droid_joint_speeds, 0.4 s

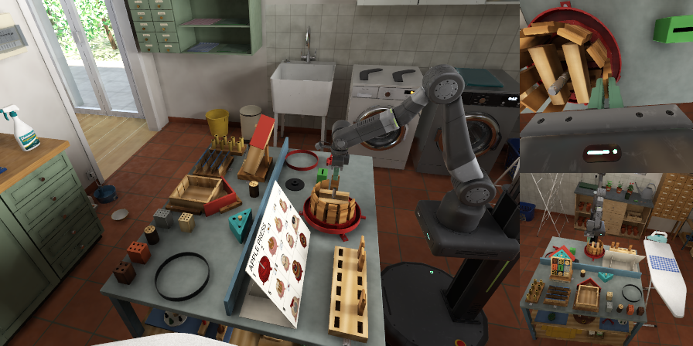R joints 7 36 85 0 59 1, 543 -126 172, 0 0 -100, -14 -99 0, 7. Torso joints 467. Base. Camera 720 960 979, 12 -80 -59, -99 -12 -4

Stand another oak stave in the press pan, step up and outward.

[0.00, 0.03, 0.02, 0.00, -0.06, 0.00, 1.00, 0.000, 0.000, 0.000, 0.000]
